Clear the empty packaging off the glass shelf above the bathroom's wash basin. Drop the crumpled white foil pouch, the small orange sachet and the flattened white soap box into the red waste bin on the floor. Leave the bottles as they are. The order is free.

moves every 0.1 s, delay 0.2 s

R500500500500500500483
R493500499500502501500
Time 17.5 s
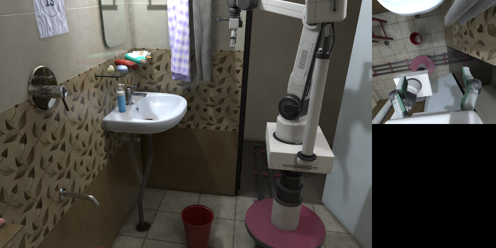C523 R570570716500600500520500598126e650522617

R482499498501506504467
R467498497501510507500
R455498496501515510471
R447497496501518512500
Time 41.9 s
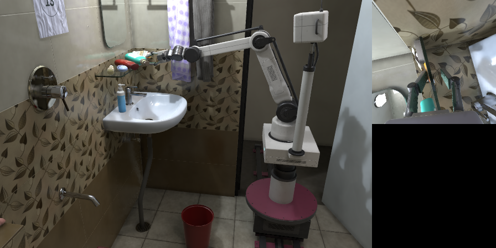C523 R438601777419526553522597486037e608561704

R503497499
R502494498
R504491496
R508489492
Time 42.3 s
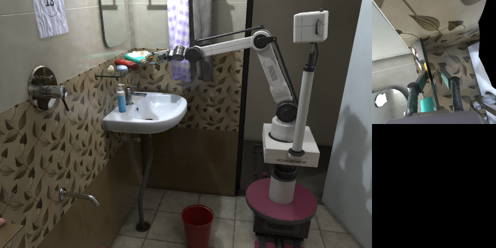C523 R440601777419526553522597486036e609560704

R511489488
R511490487
R510492489
R507494493
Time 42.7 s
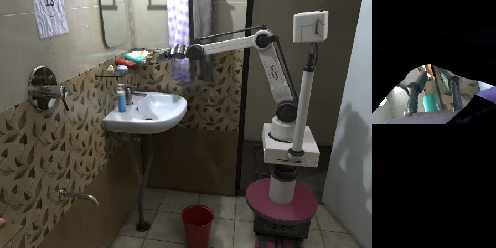C523 R443597774419526553522597486036e613559702

hold
hold
hold
hold
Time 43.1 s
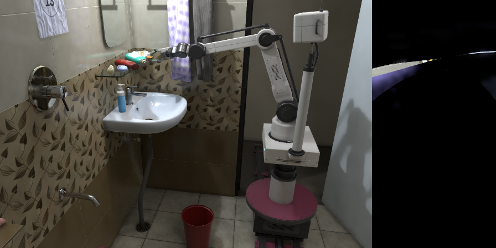C523 R445596771419526553522597486036e615558701

R495502504500500500493
R491504508500500500492
R488504510
R489503509
hold
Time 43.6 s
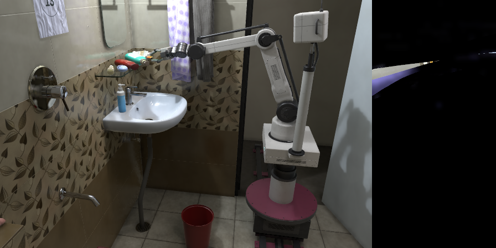C523 R443596773419526553522597486028e613559702

R496501503
hold
hold
R500500500500500500472
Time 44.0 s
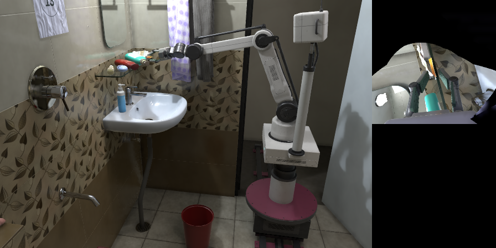C523 R441597775419526553522597486028e611560703

hold
hold
hold
hold
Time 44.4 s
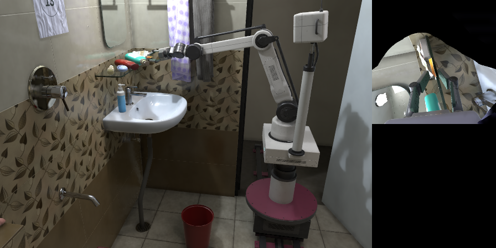C523 R441597775419526553522597486015e611560703

hold
R501499499
R503499498
R507498496
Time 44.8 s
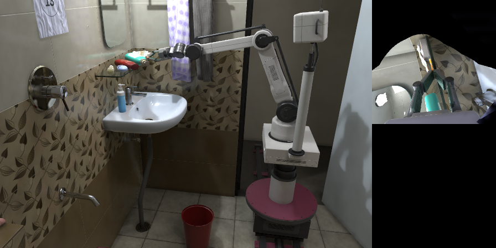C523 R441597775419526553522597486002e611560703

R511498493
R515497490
R518496487
R519496487
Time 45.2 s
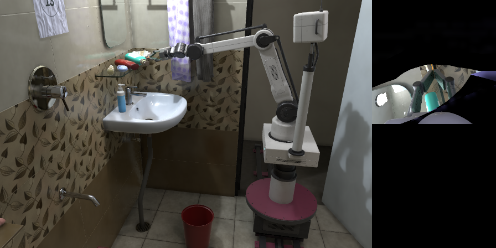C523 R443596773419526553522597486002e614558702

R517496489
R512498492
R507499495
hold
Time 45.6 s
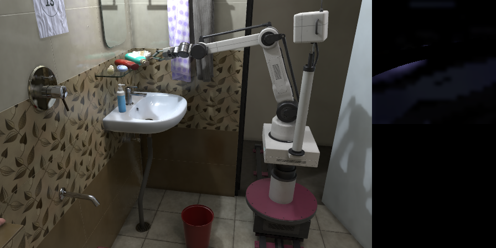C523 R449595769419526553522597486002e620556699

hold
hold
hold
hold
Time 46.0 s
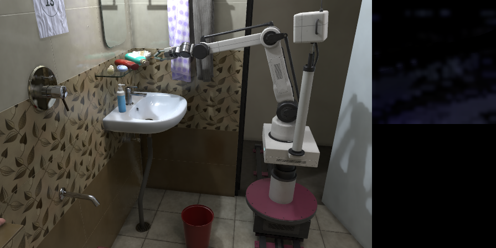C523 R450595768419526553522597486002e621556699

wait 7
R506505490500499498500
R512511480501497496500
R523518466502495492500
R531524457502493489500
R539528451502492486500
R544529449503491485500
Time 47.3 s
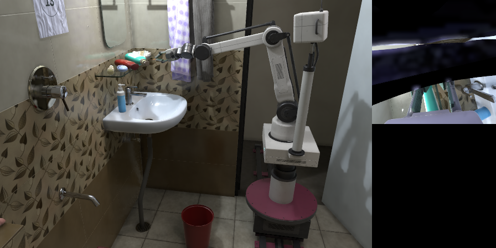C523 R455599761419530551527595488002e627553696

R546530450503490484500
R548530451503489484500
R549531452503488483500
R550531452503487483500
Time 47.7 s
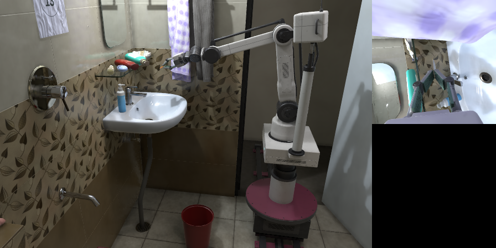C523 R469608744420541544543590495002e641551692

R550531453504486483500
R550532453504485482500
R548533454504484482500
R546535454504483481500
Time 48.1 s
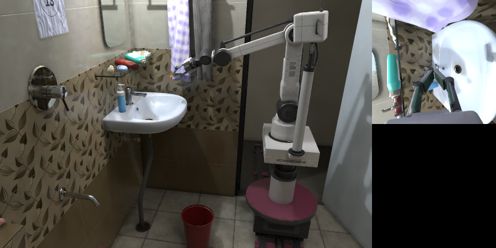C523 R486618729423554534559580507002e656550689

R543537455505482481500
R539539457505482482500
R535541458505482482500
R531543460504482482500
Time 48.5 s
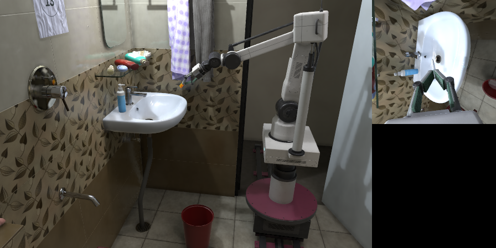C523 R501630714430567524571566524002e666550688

R526545462504481482500
R522547464504481483500
R518550465504480483500
R515553466504480483500
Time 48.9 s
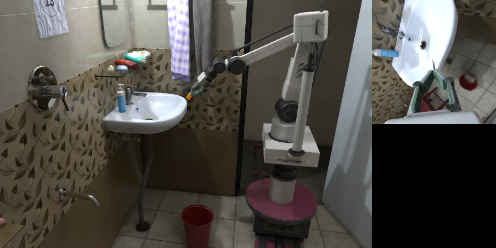C523 R511645700440579515576550542002e665550689

R512557468504480483500
R509560470504480484500
R506563471504480484500
R504565472504480485500
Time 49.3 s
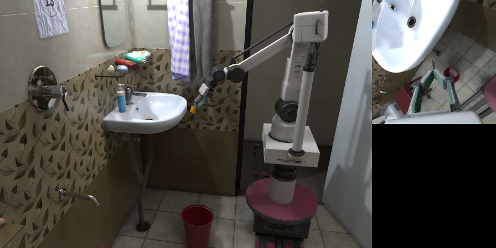C523 R516663689453588507571533562002e653550689

R501567473504480485500
R499568475503481485500
R498569476503481485500
R497570478502481486500
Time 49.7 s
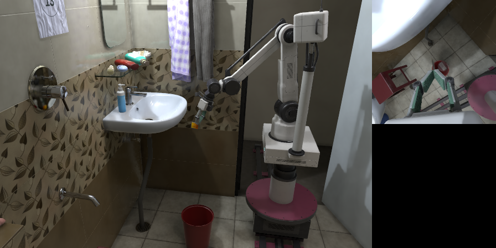C523 R517685680467594502560519578002e631552687

R496570479502481487500
R496570480502482487500
R495570480502483487500
R496570481502483488500
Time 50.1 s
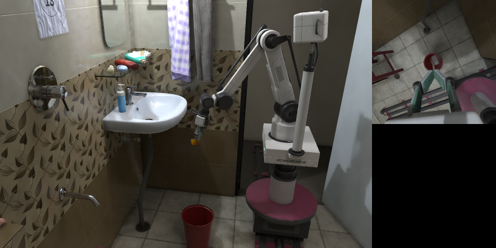C523 R516708673482598500543508590002e604562682

R496571482501483488500
R496571482501483488500
R496571483501483488500
R497571482501484489500
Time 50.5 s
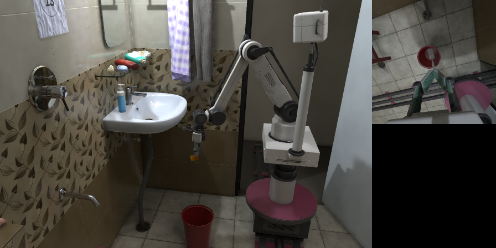C523 R514732666495600500525502597002e581578677

R499570482501484489500
R499570482501485489500
R500570483501485489500
R500571483501485490500
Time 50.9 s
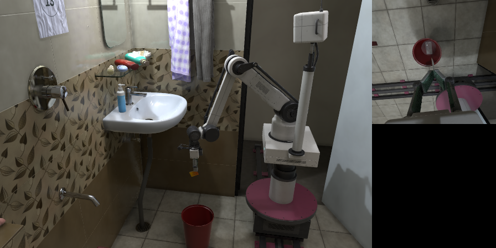C523 R514755660508600501506498600002e564599670

R500571482500485490500
R500571483500486490500
R499570483500487490500
R499567484500488491500
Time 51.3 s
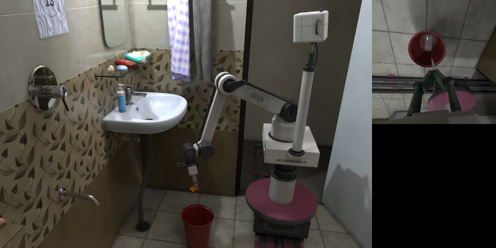C523 R513779655519598505489498599002e553622664

R498557487500490493500
R497544490500492495500
R498527494
hold
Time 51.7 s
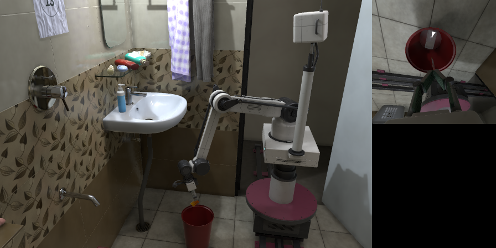C523 R513800650528596508476499597002e548644659

R500504499
hold
hold
hold
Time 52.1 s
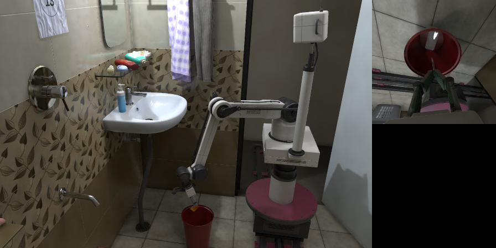C523 R512805649530595509473500596002e548648658

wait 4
R500500500500500500540
R500500500500500500540
R500500500500500500540
R500500500500500500540
R500500500500500500537
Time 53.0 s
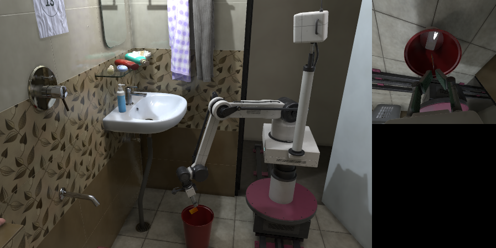C523 R512805649530595509473500596023e548648658

hold
hold
hold
hold
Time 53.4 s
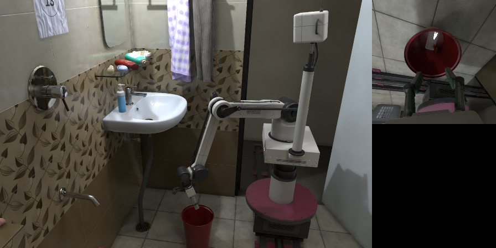C523 R512805649530595509473500596060e548648658

hold
hold
R502489503499500501500
R503476506499501502497
R506458511499502503500
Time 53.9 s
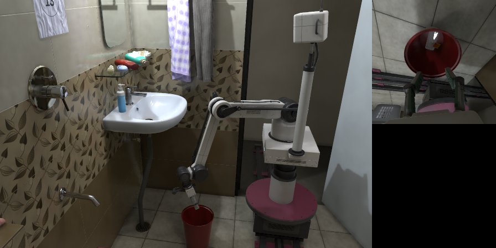C523 R513805649529595509473500596060e548647659

R507445514499503505500
R507436517499504506500
R507432518498505506500
R506431519498505506500
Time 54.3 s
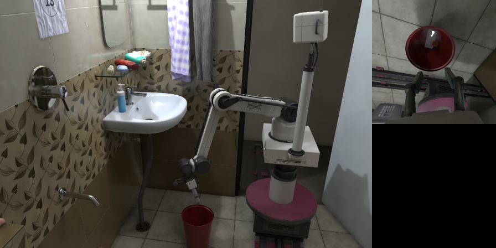C523 R514788653525597506476500597057e551629662

R506431519498505507497
R505431520499505507500
R505432520499505508500
R505432521499506508500
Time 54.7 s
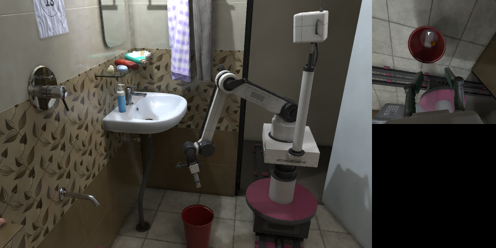C523 R516765659518598503481500598054e560605669

R505432521499506508500
R504431522499506508500
R504432522499505508500
R503432523500505508500
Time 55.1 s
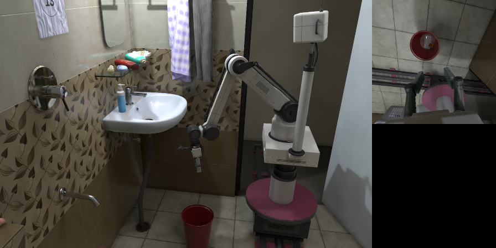C523 R518742666509600501488500599054e574584676

R502432523500506508500
R501432523500506509500
R500432524500506509500
R498432525500506509500
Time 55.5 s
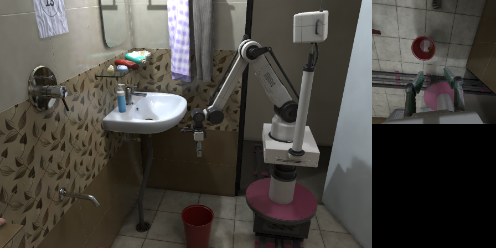C523 R519719674500600500494500600054e594568682

R495432526500506509500
R493433527500506510500
R491433527500506510500
R488434528501506510500
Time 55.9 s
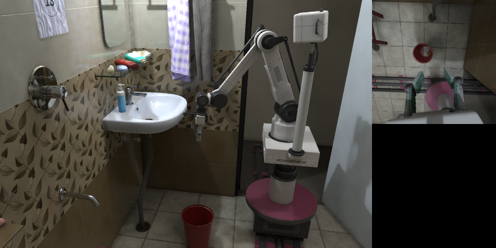C523 R518697682490599500501500600054e616557687

R486434528501507510500
R482435529501507510500
R479436529501507510500
R475437530501506510500
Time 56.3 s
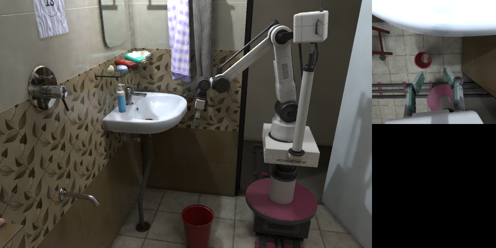C523 R514675691479598502509500600054e634552689

R473438531502506510500
R470439531502506510500
R467441532502507510500
R463443532502507510500
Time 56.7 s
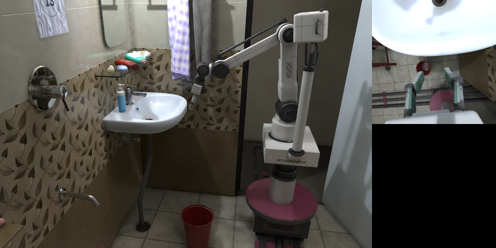C523 R506654701469595505516500599054e642551690

R461445532502506510500
R459446533503506509500
R457448533503506509500
R455450534503506509500
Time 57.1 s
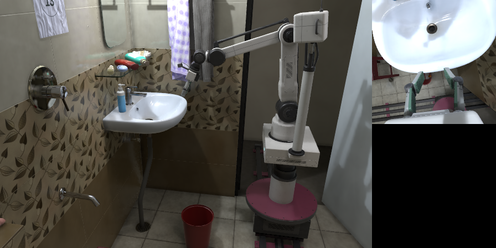C523 R494636712460591509523500597054e642551691

R454451534503506509500
R454452535503506509500
R453453536503506509500
R453455537503505509500
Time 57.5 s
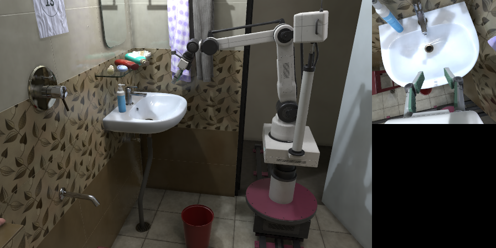C523 R479619723453587515530500596054e634552692

R453456539503505508500
R453458541503505508500
R454459542503505508500
R455460544503505508500
